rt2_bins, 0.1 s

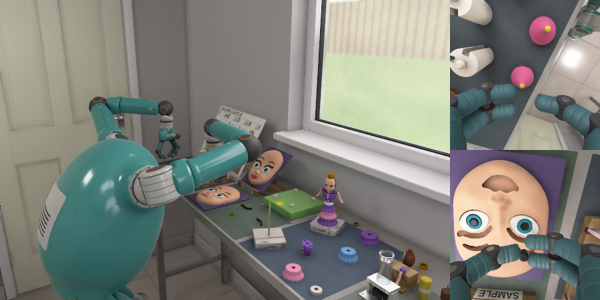R 433 84 60, 0 0 -100, -15 99 0, 5, tips 0 -13 130, 12 8 130, -12 10 131. L 350 379 96, -2 0 -100, -94 -35 1, 20, tips 0 19 130, 12 -18 131, -12 -18 131. Base. Camera -289 -1266 675, 48 83 -30, 86 -50 -1

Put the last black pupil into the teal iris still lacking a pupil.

0 123 128 125 128 128 128 249 128 128 128 128 128 128 128 128 128 128 128 128 128 128 128 216 128 128 128 128 128 128 128 128 128 128 128 128
